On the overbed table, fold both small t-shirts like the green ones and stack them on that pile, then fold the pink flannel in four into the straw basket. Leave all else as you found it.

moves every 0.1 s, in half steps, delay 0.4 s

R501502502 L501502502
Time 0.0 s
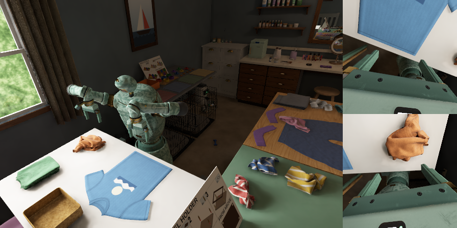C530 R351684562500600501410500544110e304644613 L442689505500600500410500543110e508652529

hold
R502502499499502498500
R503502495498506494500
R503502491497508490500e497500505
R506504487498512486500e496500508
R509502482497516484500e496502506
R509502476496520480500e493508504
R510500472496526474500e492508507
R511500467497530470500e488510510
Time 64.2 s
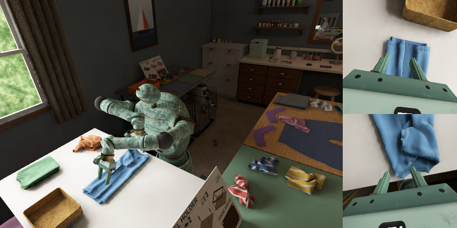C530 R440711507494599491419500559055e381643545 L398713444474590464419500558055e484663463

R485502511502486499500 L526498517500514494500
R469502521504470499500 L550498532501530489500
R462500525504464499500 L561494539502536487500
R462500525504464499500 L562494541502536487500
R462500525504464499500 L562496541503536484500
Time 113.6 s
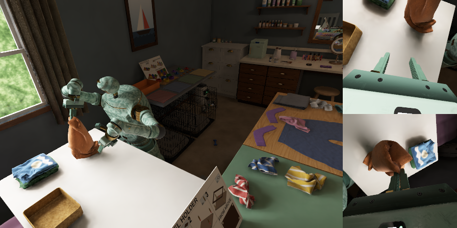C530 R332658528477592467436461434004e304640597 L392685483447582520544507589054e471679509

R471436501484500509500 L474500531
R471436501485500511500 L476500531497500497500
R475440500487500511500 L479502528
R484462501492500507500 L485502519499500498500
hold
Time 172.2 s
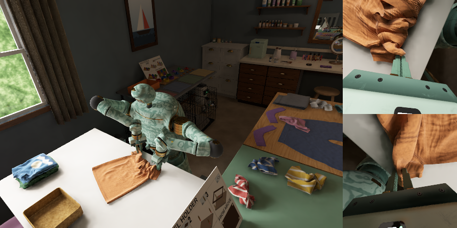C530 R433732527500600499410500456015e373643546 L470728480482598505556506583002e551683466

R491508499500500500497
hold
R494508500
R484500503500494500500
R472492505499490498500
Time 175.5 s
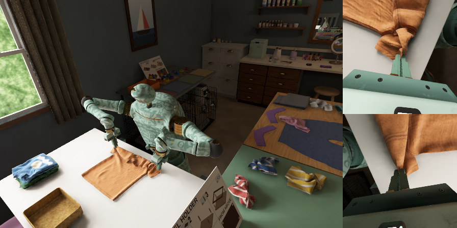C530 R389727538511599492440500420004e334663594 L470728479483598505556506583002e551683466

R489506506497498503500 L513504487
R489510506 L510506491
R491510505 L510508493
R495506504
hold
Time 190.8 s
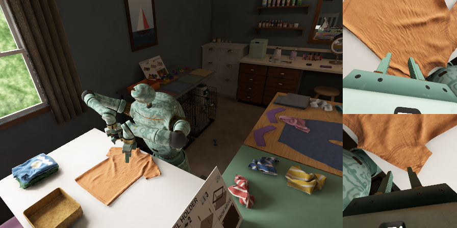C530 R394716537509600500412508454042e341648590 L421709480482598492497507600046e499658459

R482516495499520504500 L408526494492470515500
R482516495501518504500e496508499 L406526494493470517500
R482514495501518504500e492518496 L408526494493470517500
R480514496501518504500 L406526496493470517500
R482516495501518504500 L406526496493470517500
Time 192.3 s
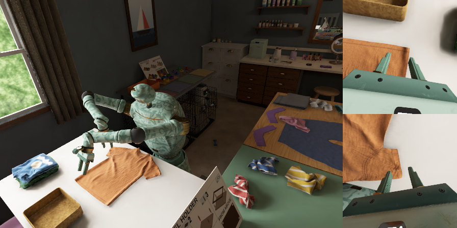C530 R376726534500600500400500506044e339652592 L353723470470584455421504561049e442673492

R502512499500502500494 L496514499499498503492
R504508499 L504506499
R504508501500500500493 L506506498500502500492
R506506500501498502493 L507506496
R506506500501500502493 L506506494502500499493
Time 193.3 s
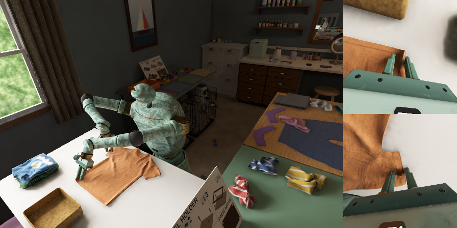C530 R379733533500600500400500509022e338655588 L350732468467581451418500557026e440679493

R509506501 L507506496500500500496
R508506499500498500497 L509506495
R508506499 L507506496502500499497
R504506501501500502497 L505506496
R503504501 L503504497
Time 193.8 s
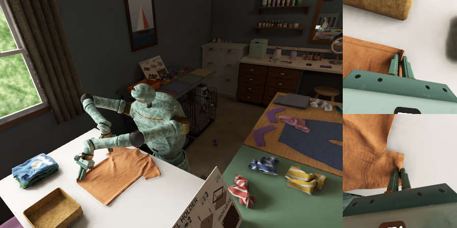C530 R381733533500600500400500509009e338655587 L352732466466580451418500557006e442678491

R506488498497506499500 L505494496501500497500
R510468497495512497500 L507482496504500494497
R511456496493514498500 L507474496507500496500
R511458496494512500500 L508474498505500496500
R508476498 L505484496
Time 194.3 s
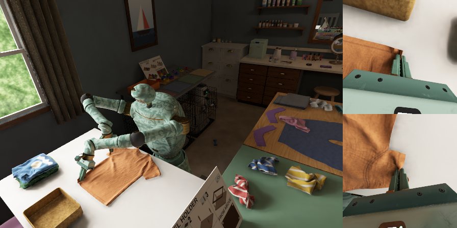C530 R382732533500600499401500511003e339654586 L353731465467581452418500557003e443677489

R504492499 L502496499
hold
R500502500500502500500
hold
hold
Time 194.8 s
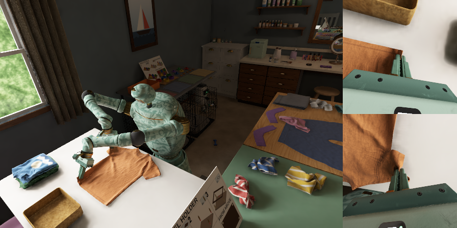C530 R384723532501600495402501519003e341649589 L354726464469584455418501557003e443675489

hold
R520482489492512496500 L507496496508500498500
R539462477486524494500e510480499 L514488491511500496500
R548452472483528493500e513480494 L517482488513500496500
R549456470484528490500 L517484488513500494500
R550466467484532488500 L517490486513500494500
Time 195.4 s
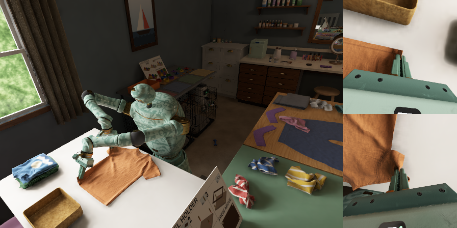C530 R384723531501600495402502520003e341648589 L354726465469584455418501557003e443675489

R555478463485534486500e517482476 L520494483513500494500
R559482460485534486500e514492466 L524496482513500494500
R559486460487532485500 L522498484513500494500
R556498465489528485500 L520500485511500494500
R549514470489524487500 L520504485510500497500
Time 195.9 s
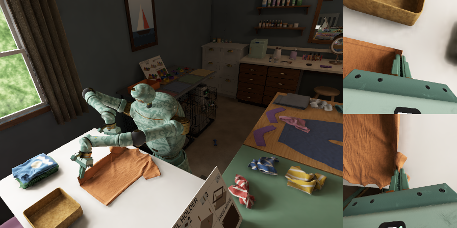C530 R397712523505598479412514545003e346642584 L358722461474590466418498557003e445674487

R545522469492522488500 L519508486508500498500
R545522469494522489500 L519510488508502498500
R545522469494522489500 L521508487508500498500
R543522471492522488500 L519508488508500498500
R538530475493518490500 L515512489
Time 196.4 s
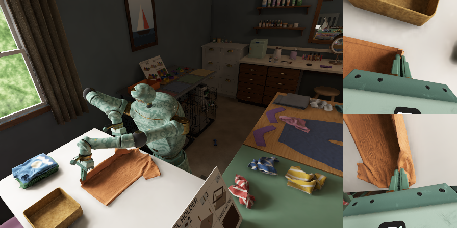C530 R411711513510594468429529564003e353639573 L364722456478594475418496557003e447675484

R531538479495516491500 L513518489504500499500
R527544481497516490500 L512520490504500499500
R526544483497516490500 L512518492504500499500
R526544483495514491500 L510518493
R526540483495514491500 L510518493503500501500e509498489
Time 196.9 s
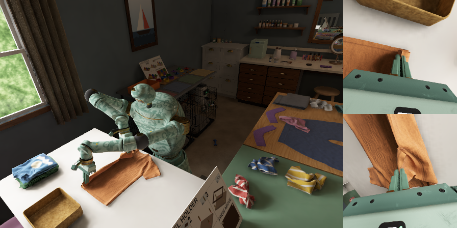C530 R422717505512592462445539574003e361638561 L368725453480596481418495557003e450676480

R516526491 L507512496
R506510498 L504504499502500499500
hold
hold
hold
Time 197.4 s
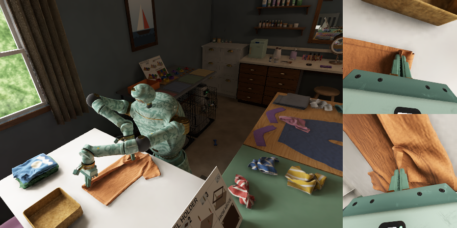C530 R428728500514589457459544580003e366643552 L371729450481597483418493557003e452678478

R497500503500502500500 L488500510
R493500504500502500513 L478498517500500500513
R495500504
R501500497500500500512 L498502501498500501520
R509502489 L512502490
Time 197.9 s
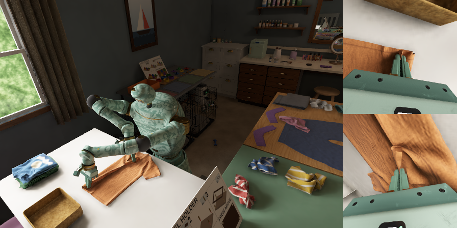C530 R428729500514589457459545580003e366643552 L371730450481597484418493557003e450678479

R513502481500500500507 L517502488501500502507
R514500477 L522500489
R512496479500498500503 L524496488500500500503
R497478497501494504500 L525478486500500500500
R481456514502488506503 L529456485503500501503
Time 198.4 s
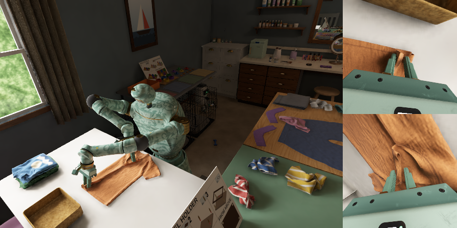C530 R428728499514589457460545580030e367643551 L370729451481597483418494557030e450678479

R474444523504486507500 L531442486503500503500
R472446524504486507500 L535446485503500503500
R461460515503486510500 L556460478503504503500
R454474506501488510500 L575474472503508501500
R468490500 L554486478503506501500
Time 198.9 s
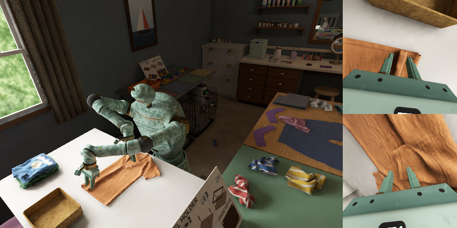C530 R427721498514590459454543578036e365639556 L376723447480597485418492557036e458673472

R489498499501498502500 L521496493
hold
hold
hold
hold
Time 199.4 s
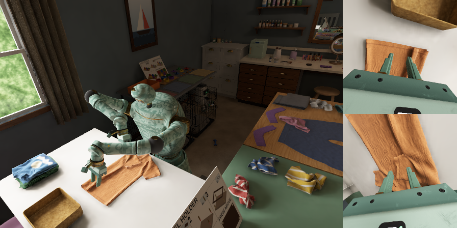C530 R419713500512592462444538574036e359639563 L389714442477596487421489560036e472670464

R477494501499496504503 L539492485500504500503e537486484
R454484502499490509504 L577484471501508502500e578484469
R446480503499488511500 L595476463503510503500
R444480503500488513500 L593476464503510501500
R444482501502488512500 L593478464503510501500
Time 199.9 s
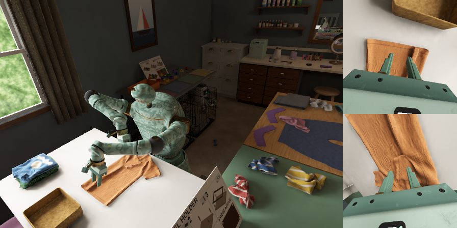C530 R418713500512592462444538574036e358639564 L389714442477597488421489560037e474669463

R446484494499488511503 L595480469504510501500
R457492465496486514500 L597490488503514497503
R469500430495486518500 L595500509503518495500
R476506413494486521500 L595506520503520495500
R478508411492486521503 L595508522504520494500
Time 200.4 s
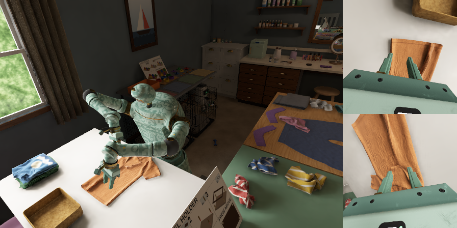C530 R403708500507592462433532567043e351641573 L413708432474596491427486566039e498669456

R478508411492484520500 L594506524504520494500
R478506411492484520500 L596506524504520492500
R478506411492486520500 L596508524502520493503
R482508411492486520500 L591510528502520493500
R507514416493488517500 L564516542501518491500
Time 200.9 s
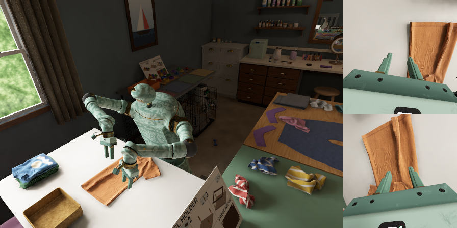C530 R394708481497591458420523555046e355646560 L438708434477597498438487577042e521671456

R535522419494492513503 L534524560501516489500
R549526423495494512500 L521528571500516487500
R553526424495494512500 L519526574500516487500
R553526424494494513500 L519526572499514490500
R553526422494492513500 L517528572499514490500
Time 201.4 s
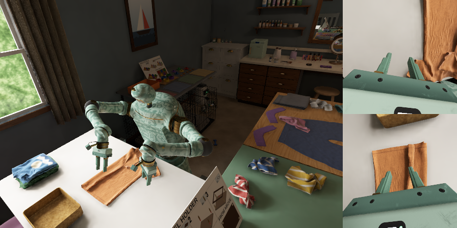C530 R393711456488587453411511543049e365654544 L459712444484599502452490587045e537673460

R553526422495492510500 L517528572498516488500
R550524427495494510500 L517524566499514490500
R534514455 L512516543500508494500
R516506484497498503500
hold
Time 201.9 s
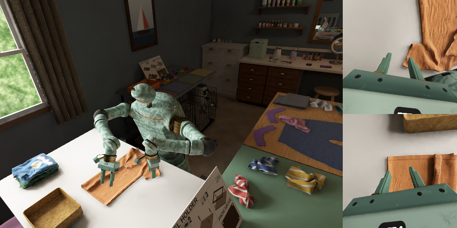C530 R405718435482585450407502537049e387666529 L464718463494600501464497593045e539674461

hold
hold
R503500501
R503498501
hold
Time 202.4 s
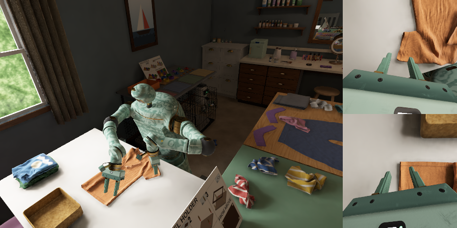C530 R409720429480583448407500536049e395671526 L465720468497600501467498594045e538674461

R503500501
hold
hold
R501524496498500501500e506504498 L497526503499502498500
R499546490496498501500 L491552505497502497500
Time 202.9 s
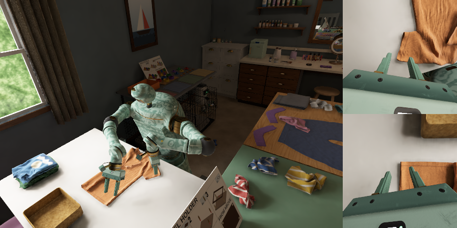C530 R410720429480583448407500536049e396671526 L465720468497600502467497594045e538674461

R500558485496498501500 L489566504497502497500
R498552488496498501500 L490560503497502497500
R500532494496498501500 L497536503
R499512498498500501493 L499514503500500500493
R497504503 L499508503
R495504504500500500493 L499508504500500500493
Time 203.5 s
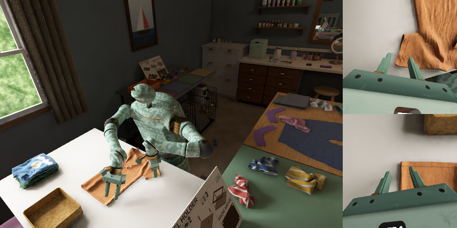C530 R409730427480582446406500535049e397676524 L463732469500600500469500595045e535679458

R492504502 L499508509
R492504502500500500493 L499508509
R490504503 L500508506497500499493
R490504503500500500493 L500508506
R492504502 L498508507499502498493
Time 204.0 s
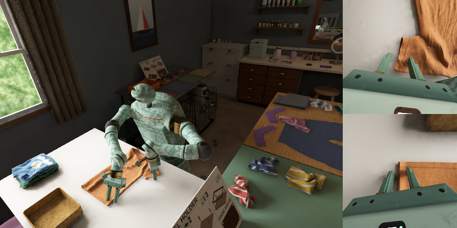C530 R409732427480581445406500534035e396677524 L463733470499600500469500595044e534679458

R492504502500500500493 L499508509
R490504503 L500508506500500500493
R490504503502500499495 L501508508
R492504502 L500508506499500498493
R494504502500500500497 L499508509499500498500
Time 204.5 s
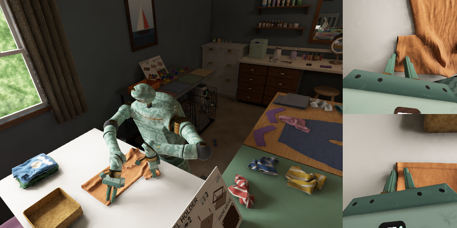C530 R407732427479581445406500534014e394676525 L462733472500600500469500595023e533679458

L499508504500500500497
R497502503500500500497 L501504504
R496494501502502499500 L501488504499494503497
R496486501504506499500 L497470505499486504500
R497480503506508498500 L498456507500482506500
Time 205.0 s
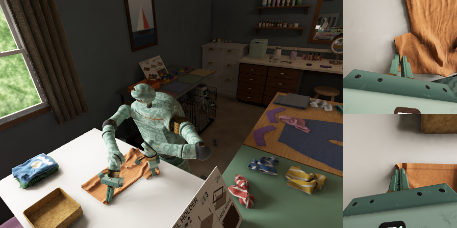C530 R405731428480581445406500534003e392676525 L462733473500600500469500595004e532679458

R499480503504506499500 L498458507498484507500
R499488503502504499500 L499474504
hold
R500502500
hold
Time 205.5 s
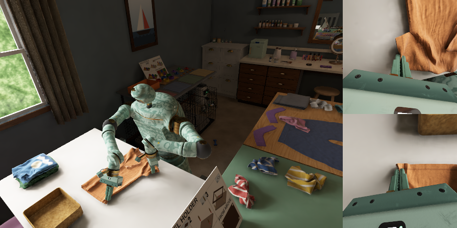C530 R404728428478583448408500538002e394675525 L461726474496600499460499592003e534674459

L501502502500498500500
hold
hold
hold
hold
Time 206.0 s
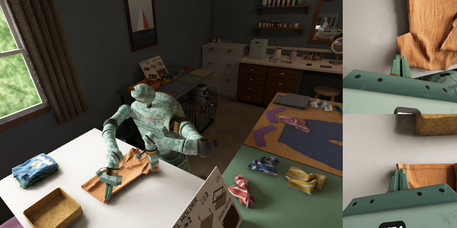C530 R404727428478583449408500539002e395675525 L461724475495600499458499591003e534674459

R498502501
hold
R499502503
hold
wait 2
R497498503501506496500 L487484513502486508500
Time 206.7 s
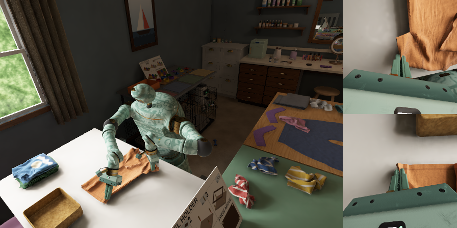C530 R404727428478583449408500539002e394675525 L461724475495600499457499590003e534674459

R493492504502512493500 L476466522505472515500
R491490505504516492500 L471458528506468519500
R494490506504516492500 L470460531506466519500
R492494507503512491500 L462468533505466517500
R486494509503510489500 L455478537507466515500
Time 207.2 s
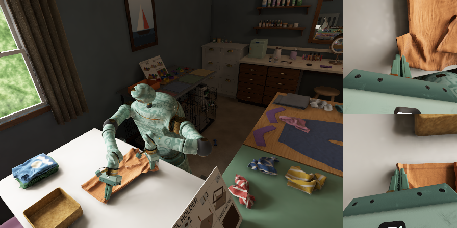C530 R403727429478584450410502543002e394675525 L459720477490599499449495586003e534672459

R484496509504508486500 L452482541506466513500e461464496
R486496509505506488500 L453484538506466513500e460462500
R488500510503506491500 L457496537506472513500
R490504509504506492500 L462510533509476514500
R490506507504506492500 L464518531511478513500
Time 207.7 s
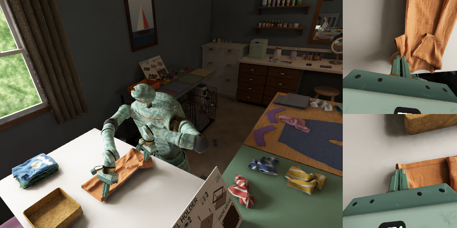C530 R400724430481588456416508553002e394674525 L448712486476597499427482566003e528665459

R490506507504506494500 L465518530511478513500
R490506507504506494500 L465518530510478512500
R490506509504504494500 L465520530510478512500
R490510509503504495500 L465532528512476511500
R488516508501504496500 L467546527514474512500
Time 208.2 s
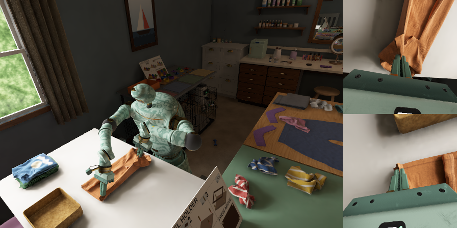C530 R397725432485590460419512558002e392675526 L438713494465594500416469545003e519662458

R488518508501504496500 L466552526514472512500
R488516508501504497500 L470550524512474511500
R494510506 L482532516508484506500
hold
hold
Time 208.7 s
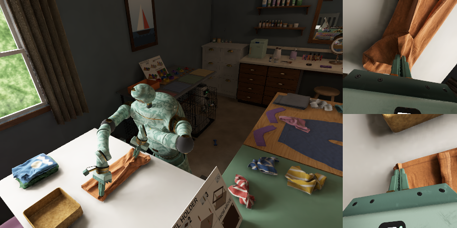C530 R394728434488592463422514561002e388676526 L428722502456590501412457521003e508666456

hold
L501502502
hold
R497502503 L495502510499500498500
R490502509e485486505 L486504523500502494500
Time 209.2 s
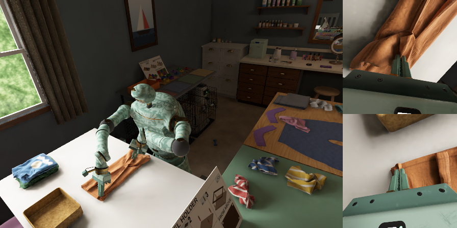C530 R393729435488592463423514562002e387676527 L426726504453589501412454513003e505669455

R487502511500500500513 L483504526501502491513
R492502509 L488502516
R494504506500500500512 L492500507500500500514
R488504510 L487500504500500500500
R483504514500500500507 L478500505500500500507
R480502515 L477502505
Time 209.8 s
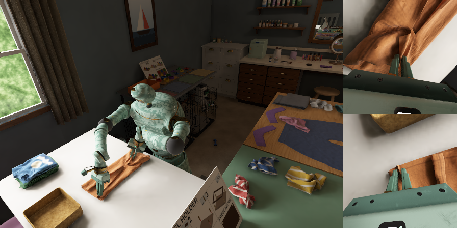C530 R391729437488592463423514562015e384675528 L423726508458591502410458514016e497666457

R482488516499498498503 L491488499499506498503
R478462522502494499500 L511464488497512497500
R475444527504492499503 L524448482496518495503
R476440529504492499500 L527444481496520493500
R474452538504488499500 L531454479496524493500
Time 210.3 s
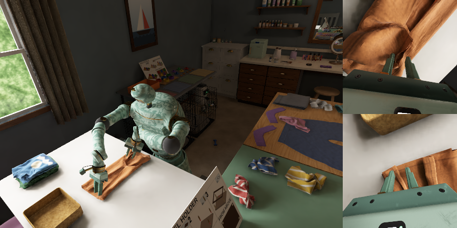C530 R387729440488592463422515561033e378673531 L419725508458591503410458515033e493665457

R470468556506484498500e445464545 L535472478494530494500
R468480569506482498500 L539484477494534496503
R466482572506482498500 L539490477494534496500
R466482572506480498504 L541490476494534496500
R466484572506480498500 L541490476494534496500
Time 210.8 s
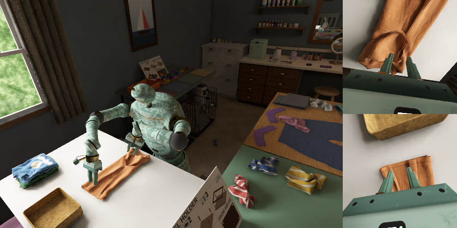C530 R379716449493593465417514554036e367664539 L426713502464593507414464535036e505660457

R467484574506482498500 L539490477494536496500
R467484574506482500500 L539490477496536493500
R466484572506480500500 L538488475496534493503
R466484572506480498500 L539488477494534496500
R482488575506476498503 L536492482495534497500
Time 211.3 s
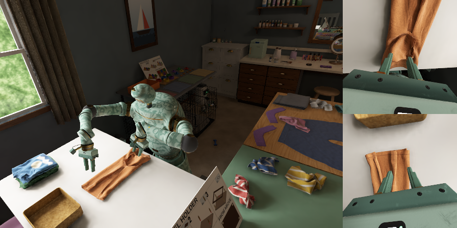C530 R371710468500595467409513539040e351661555 L437710496470595513429469563039e518665457

R514496582506470498500 L529498491496536499500
R536502585506466500500 L522502497496536499500
R544504585506464500500 L521502502497536499500
R544504585506462500500 L521502502498536501503
R545502587506462498500 L521502502498534501500
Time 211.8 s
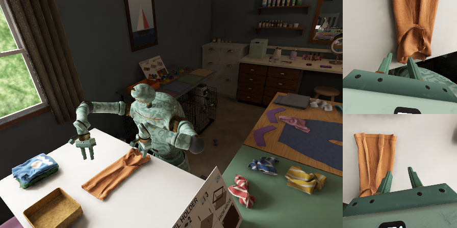C530 R366706488507596472403513519043e341661572 L446707490478596517452474584042e526667458

R545502587506462498503e489494544 L521502502498534501500
R545504587506462500500 L521502500496536501500
R536504566506472500500 L517502501498528501500
R519502534504486499500 L509502501
hold
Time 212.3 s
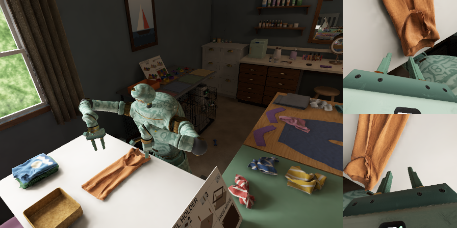C530 R378706510515597479402512486046e336661585 L452707490484596521482476595045e528670458

L500502500500500500500
hold
hold
hold
B498503500
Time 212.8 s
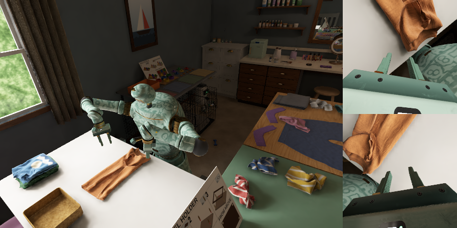C530 R382706519518597483404513474046e336661589 L454707490486596522494477597045e529671458

B491510500
B484517501
B483519501
B488514501
hold
hold
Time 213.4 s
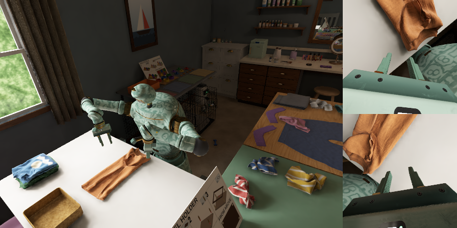C530 R385707519518597484404513474046e341661590 L457707490486596523494476597045e534671458

hold
hold
hold
hold
hold
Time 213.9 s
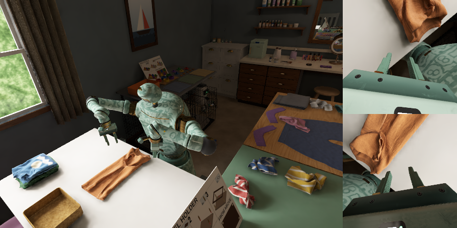C530 R392707520518597483404513474046e345661590 L464707491486596522494477597045e539671459

R522508510499486503503 L490508514494514502505
R543514518500472506505 L481514525490526503509
R552516519500466506500 L474518531489532504500
R552516519498466507500 L474518531489532506503
R552516519498466507500 L477518533489532506500
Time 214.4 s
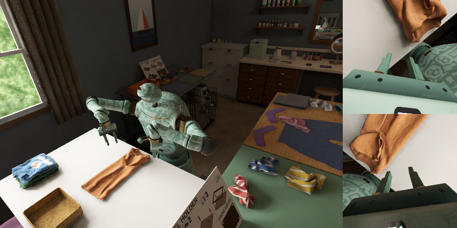C530 R394707520518597484405512470049e345662589 L463707492486597522497478598050e538671458

R553516521500466506505 L477518533489532506504
R552516519500466506500 L474518531487532506500
R552516519498466507500 L474518531489532504503
R552518519498466507500 L476518531489532504500
R550522518500468506500 L478524528489532504500
